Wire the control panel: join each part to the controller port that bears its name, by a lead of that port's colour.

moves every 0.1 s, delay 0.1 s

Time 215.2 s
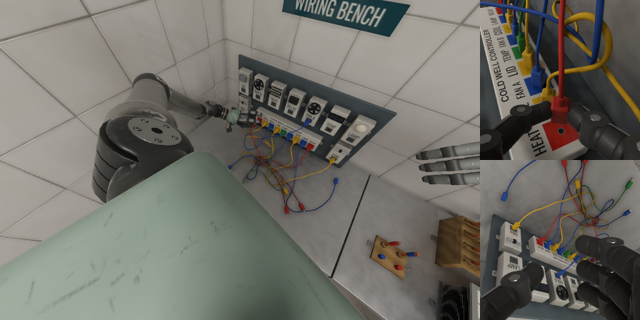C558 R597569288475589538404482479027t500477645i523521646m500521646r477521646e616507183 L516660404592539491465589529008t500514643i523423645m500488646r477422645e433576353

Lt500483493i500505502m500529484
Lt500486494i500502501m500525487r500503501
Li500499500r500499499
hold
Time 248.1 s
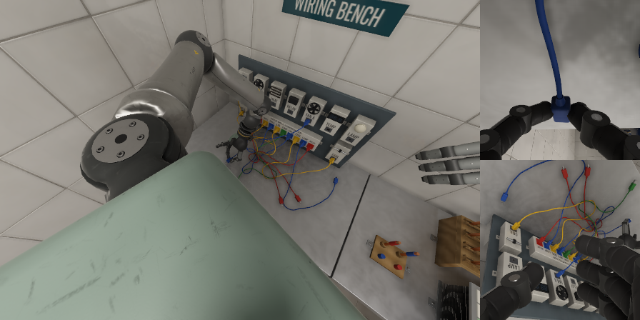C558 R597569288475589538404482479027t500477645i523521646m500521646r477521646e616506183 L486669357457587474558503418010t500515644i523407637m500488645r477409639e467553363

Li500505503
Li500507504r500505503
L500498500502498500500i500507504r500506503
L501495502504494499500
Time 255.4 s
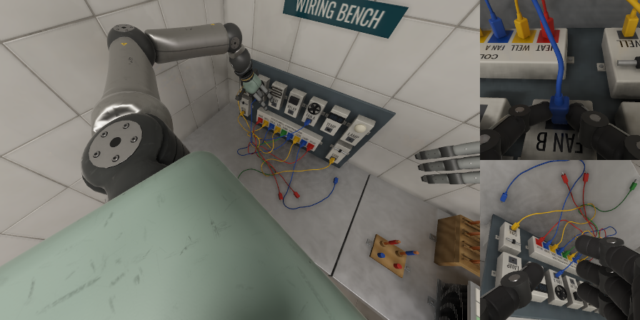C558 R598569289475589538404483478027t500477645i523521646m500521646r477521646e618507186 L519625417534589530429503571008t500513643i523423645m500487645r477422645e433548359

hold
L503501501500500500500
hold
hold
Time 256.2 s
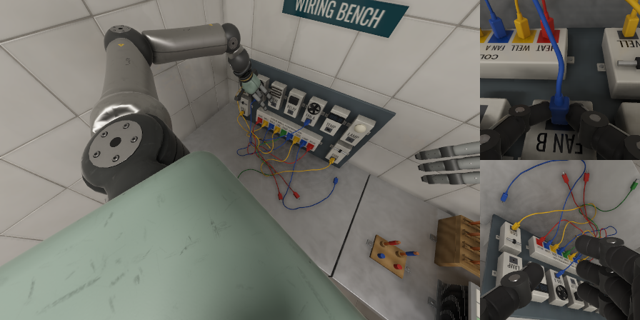C558 R597569289475589538404482479027t500477645i523521646m500521646r477521646e617507184 L517625416534589530429503571008t500513643i523423645m500487645r477422645e430548357

L503500500t500476487m500538476
Lt500491496m500515494
L502499499t500501500m500500501
hold
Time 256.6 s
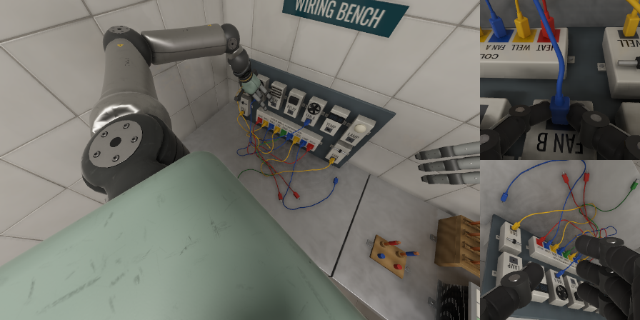C558 R597569289475589538404482479027t500477645i523521646m500521646r477521646e617507184 L517625415535589531429503571010t500515643i523423645m500487646r477422645e429549356

L501498498m500499500
L500496497m500501499
L497491495t500501500i500498499m500499499r500498499
L494486491t500505500i500494497m500495499r500494497
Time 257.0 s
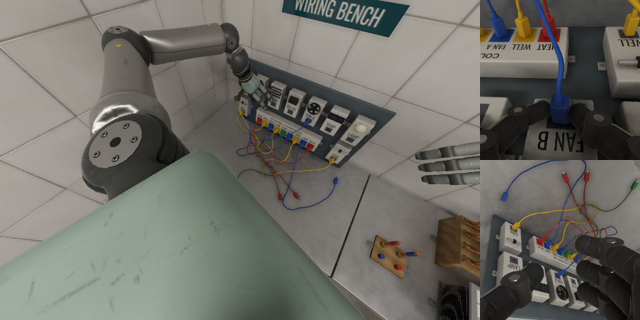C558 R597569288475589538404482479027t500477645i523521646m500521646r477521646e616507183 L517623414535589531429503571014t500516643i523423645m500485646r477422645e428548355

L486482479t500507501i500485492m500493500r500485492
L482483467499503501500t500506501i500485492r500483490
L497494456498513504500i500483489m500497501
L517507448498523507500t500502501i500488491r500489492
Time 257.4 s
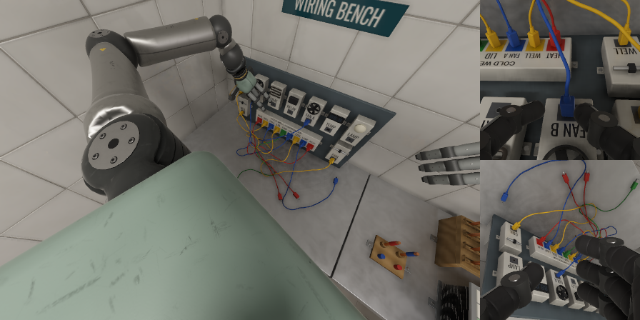C558 R597569288475589538404482479027t500477645i523521646m500521646r477521646e616507183 L512618405535589529432503574025t500522644i523409638m500479646r477408637e421549352

L531512446498528508500i500491493r500492494
L535512444497529508500r500494495
L534510445497529507500i500497498e532492514
L532508444498529506500r500498498e534491514
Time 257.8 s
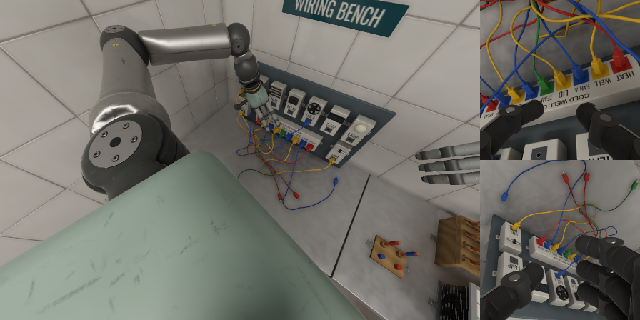C558 R597570288475589538404482479027t500477645i523521646m500521646r477521646e616507183 L526624378532594509473500596027t500523645i523398630m500479647r477399630e431547356

L531507444498529504500e538493512
L532509443498529503500e543495511
L532509445497529502500
L533508445496529501500
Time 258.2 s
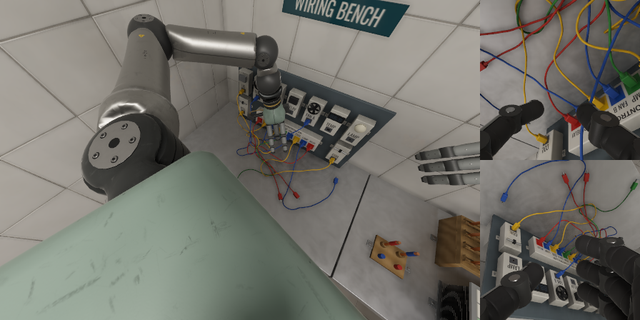C558 R597569288475589538404482479027t500477645i523521646m500521646r477521646e616507183 L539627357528596495511502599027t500523645i523398629m500479647r477398629e444545361

L533510445496530499500
L531511447496530498500e544502504
L528520450495530496500e543508501
L525532457495531495500e543514499
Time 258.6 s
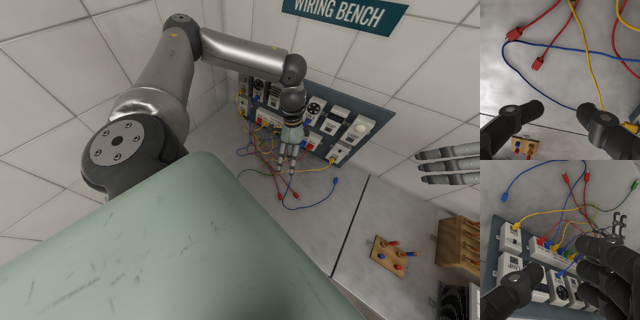C558 R597569288475589538404482479027t500477645i523521646m500521646r477521646e616507183 L554634331522594475559508580027t500523645i523398629m500479647r477398629e467546363

L519545467495531493500
L514552476494530492500
L509553484494526493500
L506547490495521494500
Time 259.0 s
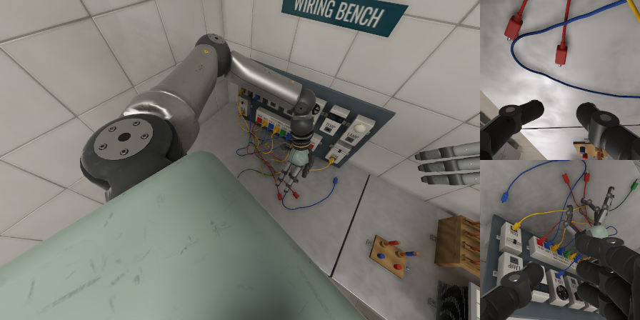C558 R597570288475589538404482479027t500477645i523521646m500521646r477521646e616507183 L561655319516589458588506546027t500523645i523398629m500479647r477398629e482557361

L503537492496516496500
L502523494497511497500
L501511497499506498500
hold
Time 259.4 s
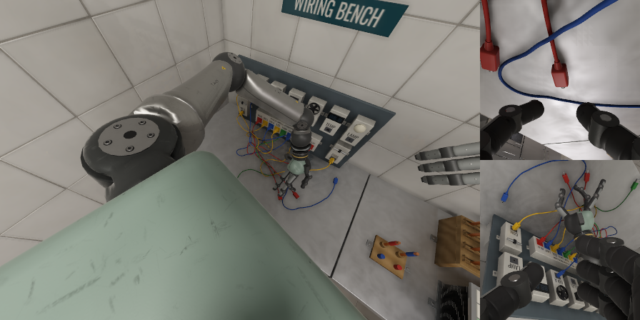C558 R597570288475589538404482479027t500477645i523521646m500521646r477521646e616507183 L562667317511586451595504530027t500523645i523398629m500479647r477398629e489563359

hold
hold
hold
hold
L499500501
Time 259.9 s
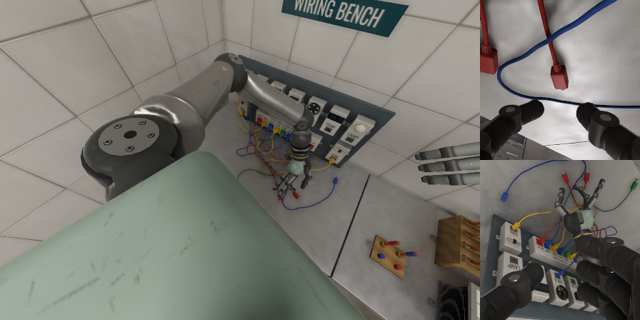C558 R597569288475589538404482479027t500477645i523521646m500521646r477521646e616507183 L562667317511586451596504529027t500523645i523398629m500479647r477398629e490564359

hold
hold
hold
L498505496
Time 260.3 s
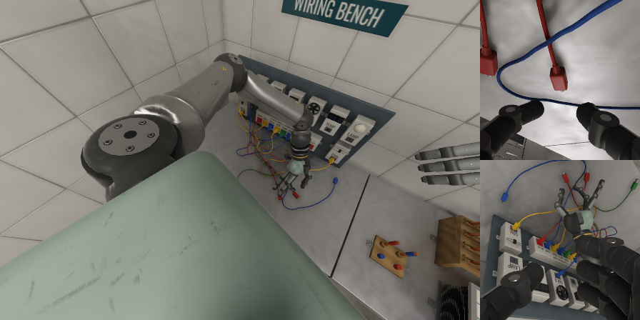C558 R597570288475589538404482479027t500477645i523521646m500521646r477521646e616507183 L562667318512587451596504529027t500523645i523398629m500479647r477398629e489564359

L498512493
L497517492
L497520493
L499517496
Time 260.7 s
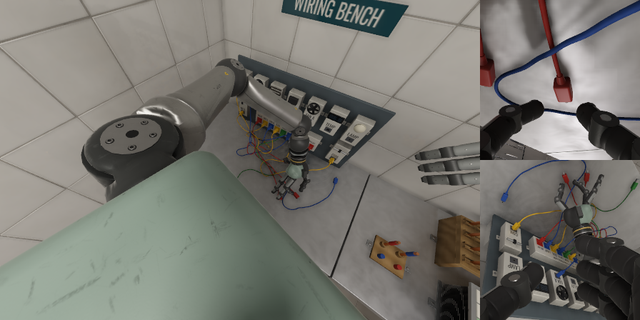C558 R597570288475589538404482479027t500477645i523521646m500521646r477521646e616507183 L561674315511586451596504529027t500523645i523398629m500479647r477398629e491568358

L499513498t500498500m500502500
L499507499t500495500m500505500
L499503499
L498502499t500495500m500505500
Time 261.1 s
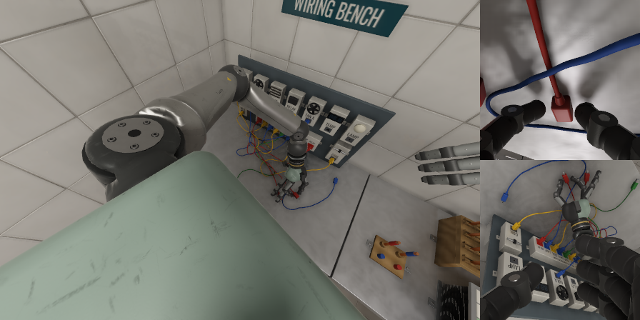C558 R597569288475589538404482479027t500477645i523521646m500521646r477521646e616507183 L562678315512586451596503529021t500521645i523398629m500482647r477398629e492570357

L498503499500501500500t500495500m500505500
L497502499t500495500m500505500
L496502499500500501500t500495500m500505500
L497501499t500499500m500501500
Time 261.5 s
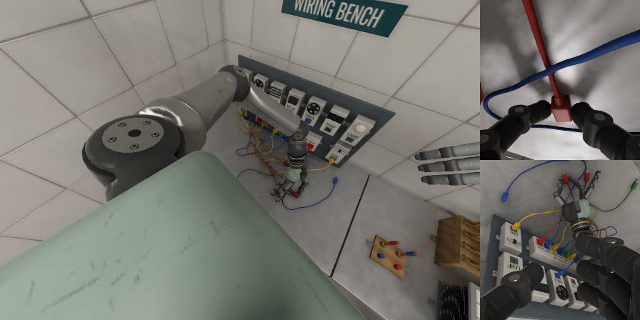C558 R597570288475589538404482479027t500477645i523521646m500521646r477521646e616507183 L562678315513586451596502529014t500518645i523398629m500486647r477398629e491570357

L497500499t500487494i500501501m500520490r500503503
L497498498t500474486i500504504m500538475r500505504e504496499
L498495499t500465478i500507506m500547462r500506505
L499490499t500471484i500508506m500540472r500506505
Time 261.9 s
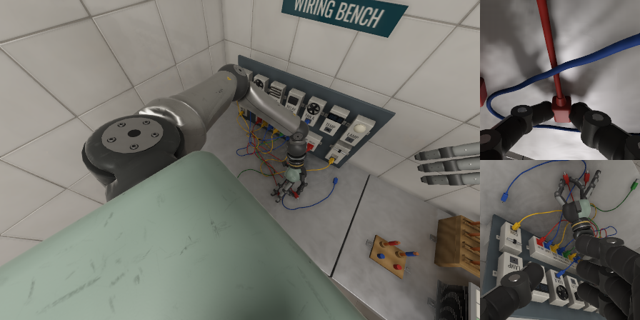C558 R597570288475589538404482479027t500477645i523521646m500521646r477521646e616507183 L562678314512586451596503529009t500516644i523400631m500489645r477401632e492570357

L499486499t500477489i500507505m500534480r500506505
L499482500t500483493i500506505m500526487r500507505
L499483500t500485494i500507504m500523489r500507505
L500489499i500507504r500507504
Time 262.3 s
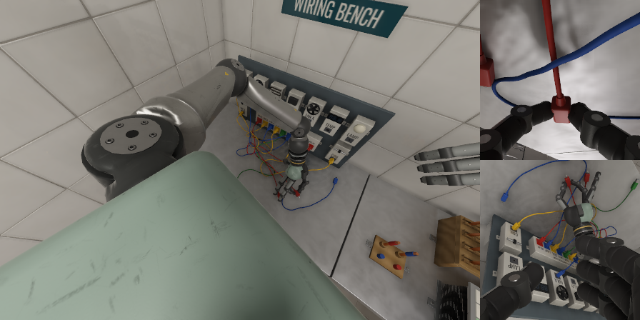C558 R597570288475589538404482479027t500477645i523521646m500521646r477521646e616507183 L561672315512587451596503529010t500516644i523408637m500488646r477408637e490567358

L500496499i500507504r500507504
Li500507504r500507504
Li500507504r500507504
L499498499
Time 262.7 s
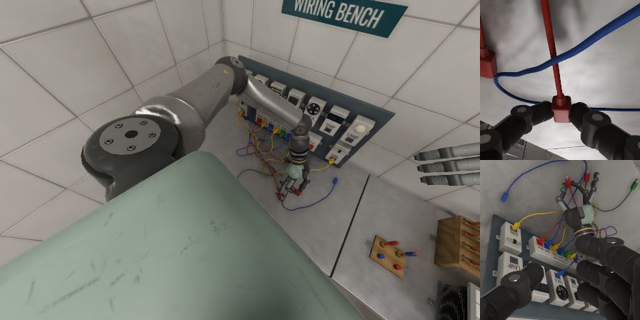C558 R597570288475589538404482479027t500477645i523521646m500521646r477521646e616507183 L562670315512586451596503529010t500516644i523417643m500488646r477416643e490565358

L498490500500499500500
L498479502500498501500
L498465503499497501500
L498454504499496501500
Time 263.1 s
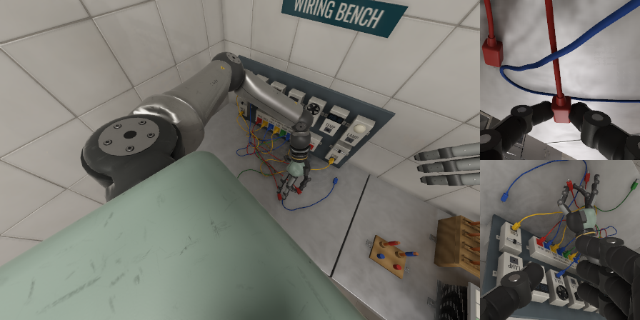C558 R597570288475589538404482479027t500477645i523521646m500521646r477521646e616507183 L561662315512586451595504531010t500516644i523420645m500488646r477419644e487561360

L497444507499493502500
L495439512498488504500t500483492i500501500m500526486r500502500e478470505
L492445521496480506500t500479490m500530483
L490456529494473507500t500476488i500501500m500535479r500502501
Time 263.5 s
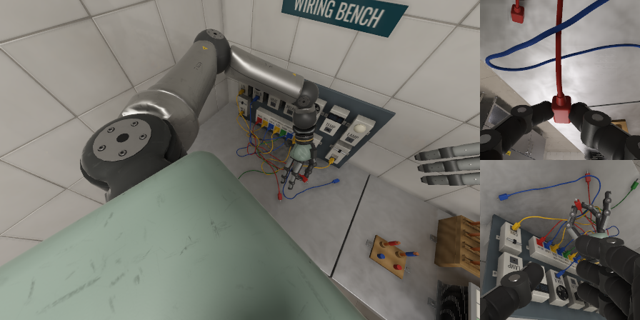C558 R597569288475589538404482479027t500477645i523521646m500521646r477521646e616507183 L559637321517586452587510549010t500516644i523421645m500488646r477421645e475549363

L488472533492469507500t500473485i500501500m500539474
L487486534491469506500t500470482m500542469
L487495534490469505500t500467480m500545465
L488496534490468505500
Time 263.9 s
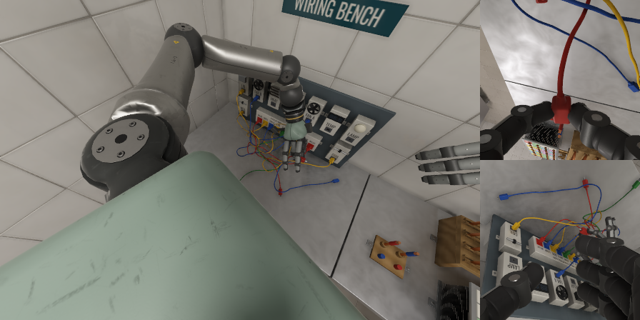C558 R597569288475589538404482479027t500477645i523521646m500521646r477521646e616507183 L555629334530583452559524578009t500515644i523422645m500488646r477422645e462549363

L488496533490468504500
L488496532490469502500t500468481
L487496533490468500500
L488496530491470499500
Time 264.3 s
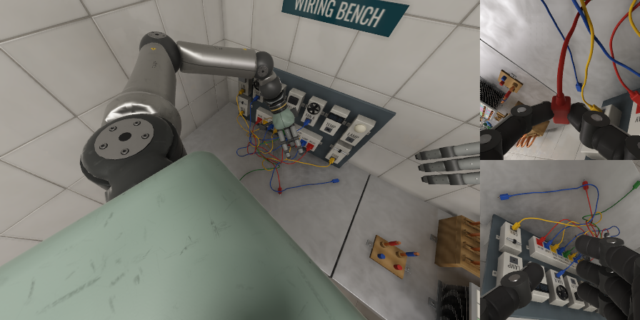C558 R597569288475589538404482479027t500477645i523521646m500521646r477521646e616507183 L550628351551576460509541591008t500515644i523422645m500488645r477422645e441554360

L492497518494481500500
L498498505
L501499499500499500500
hold
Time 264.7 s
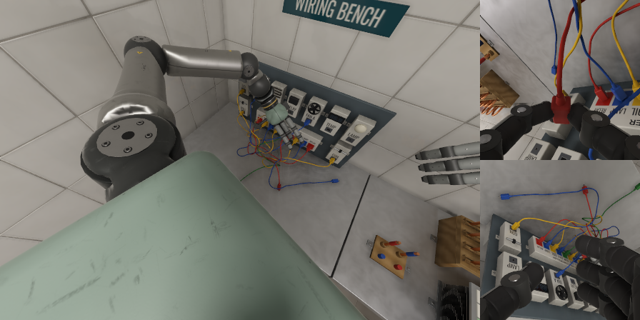C558 R597569288475589538404482479027t500477645i523521646m500521646r477521646e617507183 L549627356557574466494546589008t500515644i523422645m500488645r477422645e437554359

hold
hold
hold
hold
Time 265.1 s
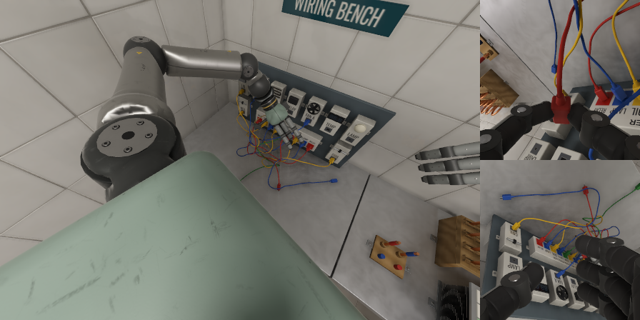C558 R597569288475589538404482479027t500477645i523521646m500521646r477521646e616507183 L549627356558574466494546589008t500515644i523422645m500488645r477422645e436554358

L500499497
hold
hold
hold
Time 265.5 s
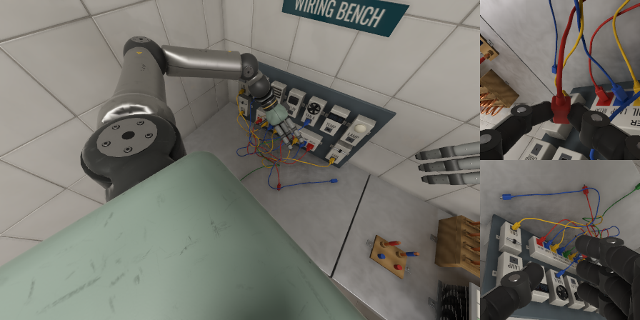C558 R597569288475589538404482479027t500477645i523521646m500521646r477521646e616507183 L549627356558574466494545589008t500515644i523422645m500488645r477422645e436554358

L494497513496487499500
L489496527492473497500
L486494532490467495500
L487492532491468494500
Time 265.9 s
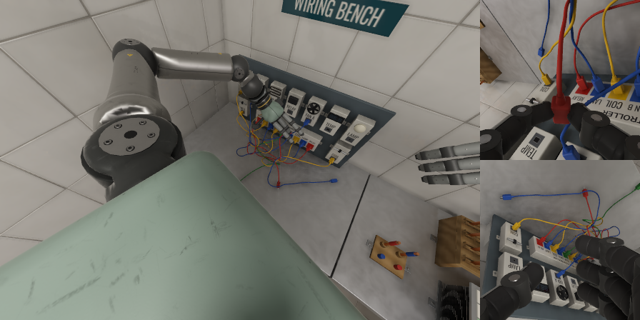C558 R597569288475589538404482479027t500477645i523521646m500521646r477521646e616507183 L545626366569569480469554578008t500515644i523422645m500488646r477422645e426555354

L491491530492472495500
L496491528494476495500
L504496523497485497500
L508502517499494499500
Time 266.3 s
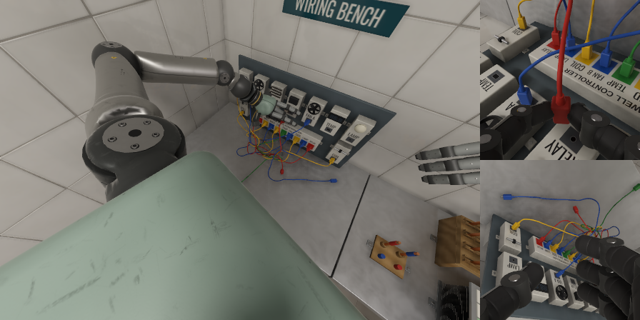C558 R597569288475589538404482479027t500477645i523521646m500521646r477521646e617507184 L544624379577564499449563558008t500515644i523422645m500488645r477422645e421555351

L507502509
L502500502
hold
hold
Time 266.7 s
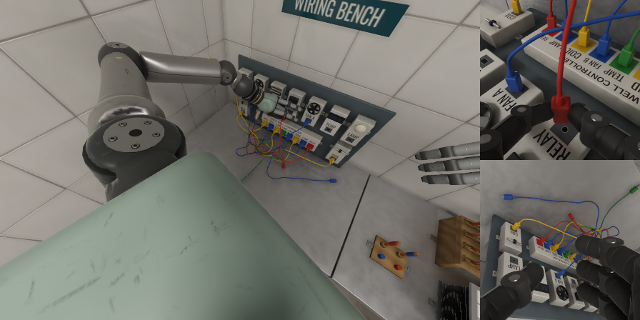C558 R597569288475589538404482479027t500477645i523521646m500521646r477521646e616507183 L546624381577564500448563557008t500515644i523422645m500488645r477422645e422555352

hold
hold
L501500499
L501500499
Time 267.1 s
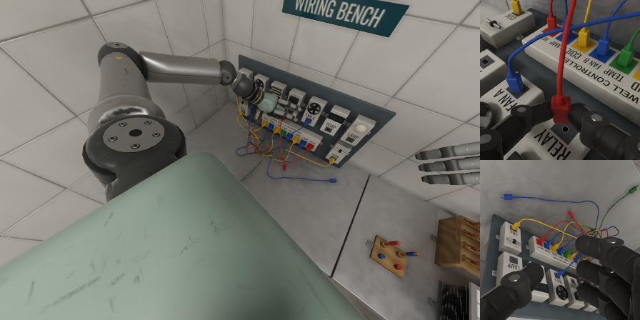C558 R597569288475589538404482479027t500477645i523521646m500521646r477521646e616507183 L546625381577564500448563557008t500515644i523422645m500488645r477422645e423555353

hold
hold
hold
hold
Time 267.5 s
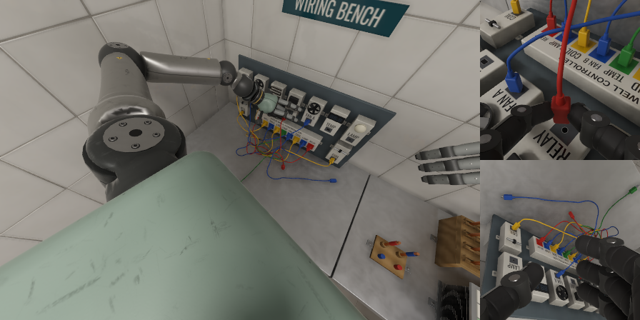C558 R597569288475589538404482479027t500477645i523521646m500521646r477521646e616507183 L546625381577564500448563557008t500515644i523422645m500488645r477422645e423555352

hold
hold
hold
hold
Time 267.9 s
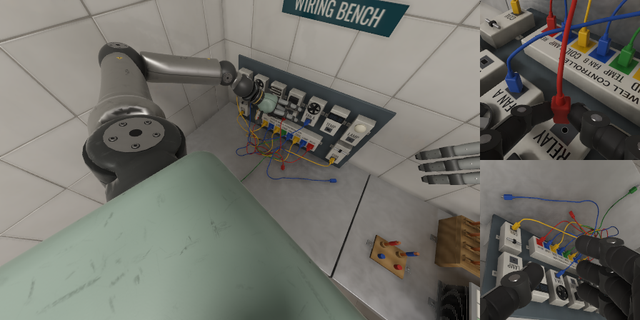C558 R597569288475589538404482479027t500477645i523521646m500521646r477521646e616507183 L546625381577564500448563557008t500515644i523422645m500488645r477422645e423555352

hold
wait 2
L501499499
L502499501500500499500
L502499502
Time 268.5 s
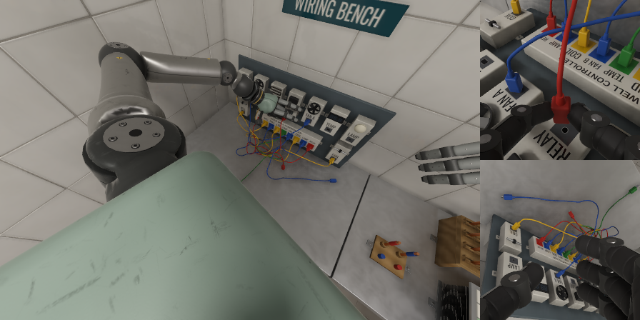C558 R597569288475589538404482479027t500477645i523521646m500521646r477521646e616507183 L546625382577564500448563557008t500515644i523422645m500488645r477422645e423555353

L502499502e506499504
L503499503e507497504
L503498503499499500500
L502499502
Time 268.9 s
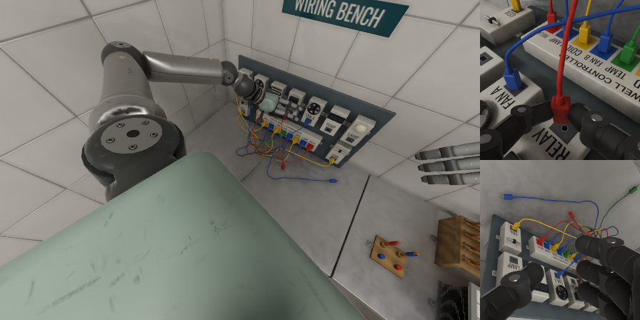C558 R597570288475589538404482479027t500477645i523521646m500521646r477521646e616507183 L548625383578563499449564557008t500515644i523422645m500488645r477422645e425555354

L502500502
L503499503500500499500
L503499503
L503499502
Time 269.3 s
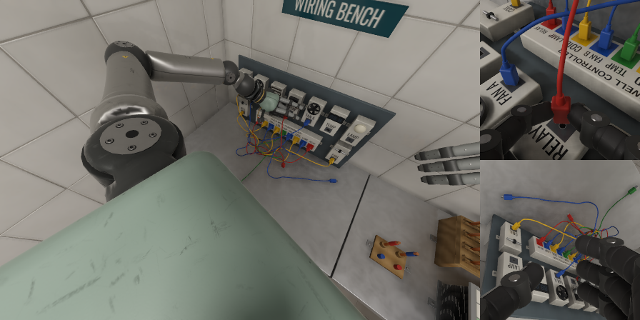C558 R597570288475589538404482479027t500477645i523521646m500521646r477521646e616507183 L549625385578562499449565556008t500515644i523422645m500488645r477422645e426555354

L503499503t500470483m500543468r500501500
L503498503t500475487i500503501m500537475r500502501
L503499503t500481491i500506503m500530483r500504501
L504499503t500484493i500504502m500526486
